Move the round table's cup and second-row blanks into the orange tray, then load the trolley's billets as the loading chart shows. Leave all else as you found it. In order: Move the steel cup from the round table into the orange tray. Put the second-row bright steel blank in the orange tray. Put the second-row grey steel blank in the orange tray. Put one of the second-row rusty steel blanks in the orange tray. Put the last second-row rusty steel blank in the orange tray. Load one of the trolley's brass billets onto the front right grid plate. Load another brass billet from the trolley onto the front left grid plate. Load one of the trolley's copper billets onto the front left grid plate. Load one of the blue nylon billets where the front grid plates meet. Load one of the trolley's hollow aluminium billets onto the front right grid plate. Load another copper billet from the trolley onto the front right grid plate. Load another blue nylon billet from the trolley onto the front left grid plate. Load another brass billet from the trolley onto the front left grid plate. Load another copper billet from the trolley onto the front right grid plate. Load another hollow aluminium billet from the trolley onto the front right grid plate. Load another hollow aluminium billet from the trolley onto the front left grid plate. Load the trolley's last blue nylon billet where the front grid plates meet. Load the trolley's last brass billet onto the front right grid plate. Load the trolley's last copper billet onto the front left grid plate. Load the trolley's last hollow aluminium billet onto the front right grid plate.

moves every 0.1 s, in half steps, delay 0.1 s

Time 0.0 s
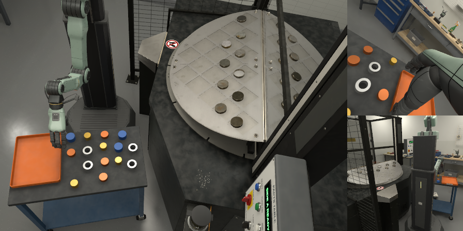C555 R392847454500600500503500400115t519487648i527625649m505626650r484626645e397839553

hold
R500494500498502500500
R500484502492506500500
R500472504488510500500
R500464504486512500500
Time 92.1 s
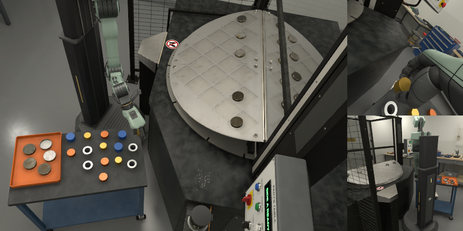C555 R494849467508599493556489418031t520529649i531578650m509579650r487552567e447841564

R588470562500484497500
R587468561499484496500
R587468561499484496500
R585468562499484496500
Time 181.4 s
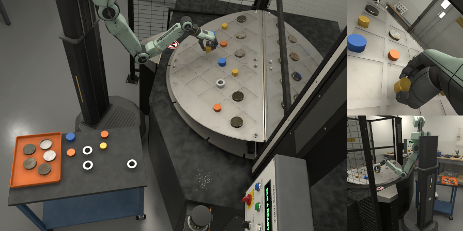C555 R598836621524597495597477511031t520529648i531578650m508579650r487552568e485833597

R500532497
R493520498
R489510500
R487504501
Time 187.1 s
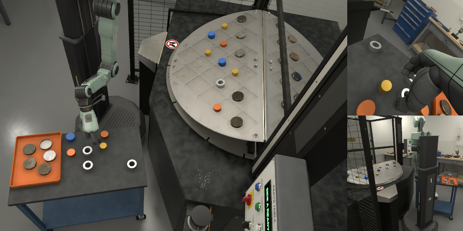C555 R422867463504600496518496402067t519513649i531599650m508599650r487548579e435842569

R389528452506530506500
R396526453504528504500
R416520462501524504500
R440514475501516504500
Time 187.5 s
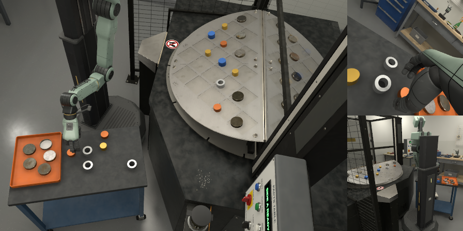C555 R399873453502600500497500400067t519513649i531599650m508599650r487548579e429839558

R469508488501508504500
hold
R500500500
hold
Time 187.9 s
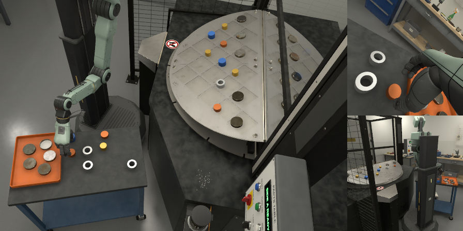C555 R393874451500600501492501400067t519513649i531599650m508599650r487548579e427838556

R500504500t500502500i500498500m500498500
R499520499t500506500i500495500m500495500
R499536499
R499544499i500495500m500495500
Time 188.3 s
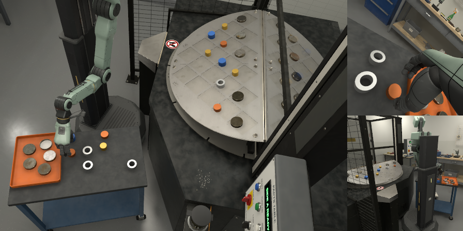C555 R393877451500600501491501400061t519516649i531596650m508596650r487548579e428838556

R499546499t500504500i500495500m500495500
R497542500i500495500m500495500
R499538501t500504500i500495500m500495500
R500528500t500504500i500495500m500495500
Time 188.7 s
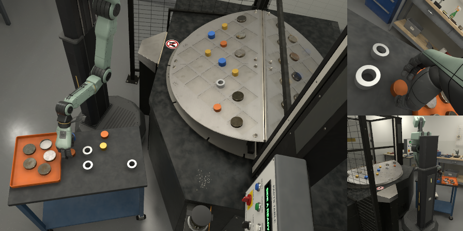C555 R392888451500600501492501400049t519521649i531589650m508589650r487548579e428839557

R500518500t500504500i500495500m500495500
R500508500t500504500i500495500m500495500
Rt500504500i500495500m500501500
Rt500501500i500499500m500499500
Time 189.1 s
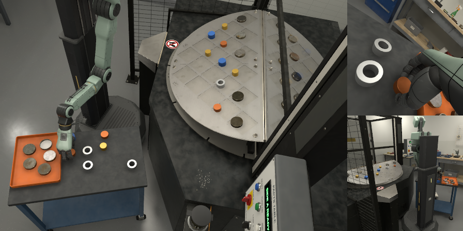C555 R392890450500600500491500400041t520525649i531584650m508586650r487548579e428839558

Rt501514498i499494499m500493498r500500498
Rt502527493i498487497m499486496r500500496
Rt503531491i498484496m499485495
Rr500500496
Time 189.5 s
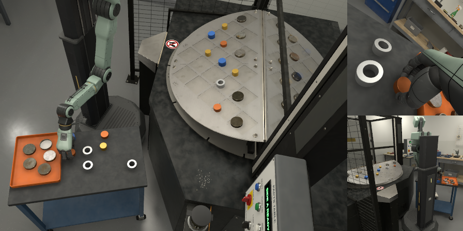C555 R392890451500600500492500400038t520528648i531584650m508585650r487548576e428839558

Rt503533490i498481495m500483494r500500497
Rm500482494r500500497
Rt503534489r500501497
R500498500t503535489i497481495r500501497
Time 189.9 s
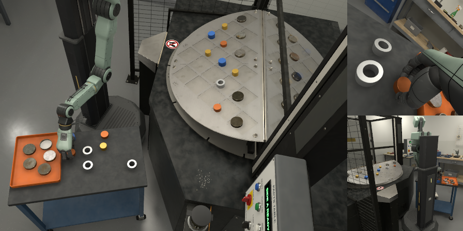C555 R392890451500600500491500400037t520527649i532583650m508584650r487549572e428839558

R500480500t503536488i497481494m499482493r500501497
R501456499t504537487i497480494m499481493r500501497
R507426502
R517408509499496499500
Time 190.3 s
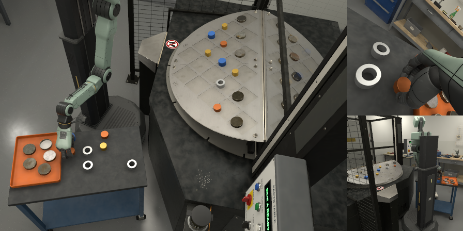C555 R393882451500600500491500400037t519528649i531583650m507584650r487550569e428839557

R548424523499488499500m500481493r500502499
R579450535499482499500
R594468542497478497500
R597474543497478497500
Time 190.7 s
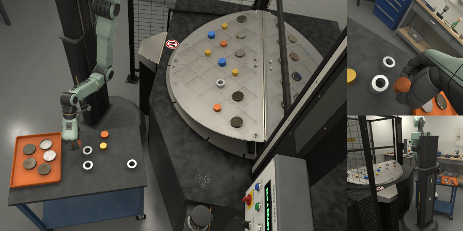C555 R408869457501600498504498400037t519528648i531583650m508584650r487552568e433841564

R597478543497478497500
R600476537497476494500
R603478534499478496500
R601478530497478497500
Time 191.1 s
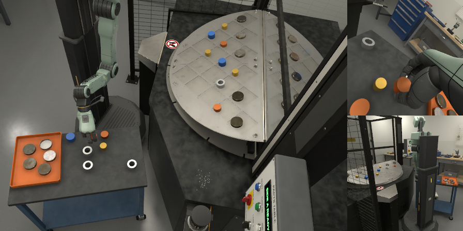C555 R430864466503600496520495402037t519528648i531583650m508584650r487552568e438842573

R604478527497478494500
R604478521497480494500
R606480517499480496500
R606478514497480497500
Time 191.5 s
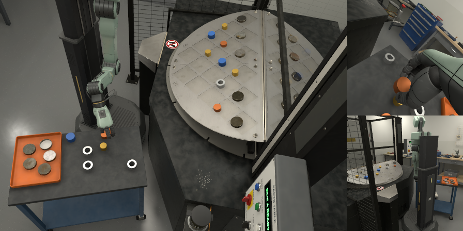C555 R453860471505600494535493407037t519528648i531583650m508584650r487552568e441843577

R604476516497480497500
R604476521497480494500
R603474528497480494500
R598472535497482497500
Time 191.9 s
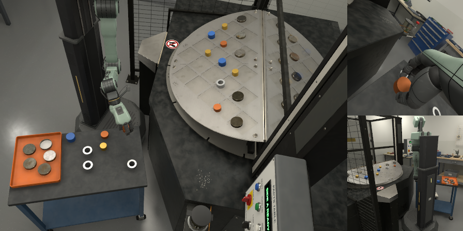C555 R476855475508599493548490413037t519528648i531583650m508584650r487552568e442843577

R596470541497482497500
R594470545497482494500
R591468551499484496500
R587466555499484496500
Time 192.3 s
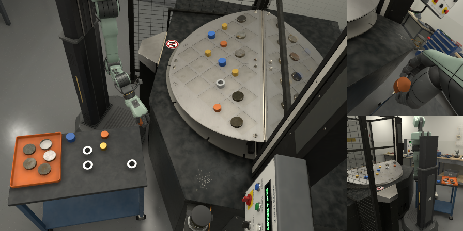C555 R496849485510599492558488420037t519528648i531583650m508584650r487552568e444843578

R587466558499484496500
R585468559499484496500
R584468561499484496500
R581470564497484497500
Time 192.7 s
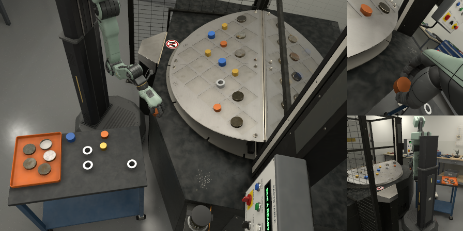C555 R516842498513599492567485428037t519528648i531583650m508584650r487552568e446843577

R578470569497482497500
R574474573499480496500
R570478577499480496500
R567480583499480496500
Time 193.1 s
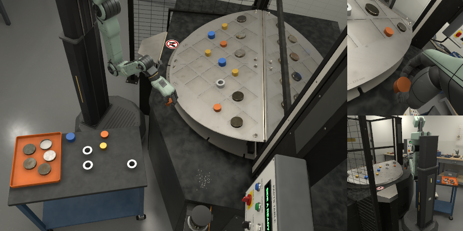C555 R532837514515598491576483438037t519528648i531583650m508584650r487552568e450843577

R561482589499480496500
R555484591497480497500
R555486591497478497500
R558486589500478497500
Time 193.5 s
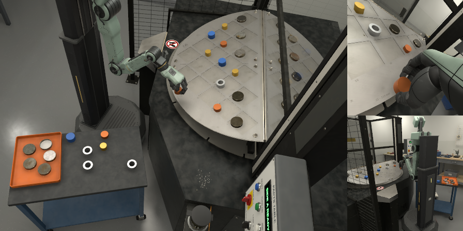C555 R547833537518598491586480453037t519528648i531583650m508584650r487552568e452843579

R562488584500478497500
R568488582499478496500
R574488579499478496500
R575488575497478497500
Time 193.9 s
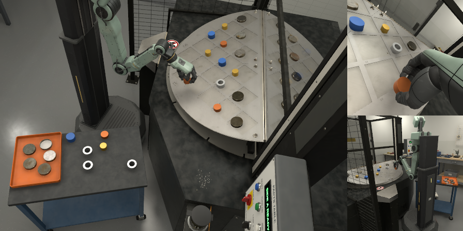C555 R560831552521598493591478465037t519528648i531583650m508584650r487552568e459841580

R580488571497478497500
R584488566499476496500
R584488564499476496500
R583494559499478496500
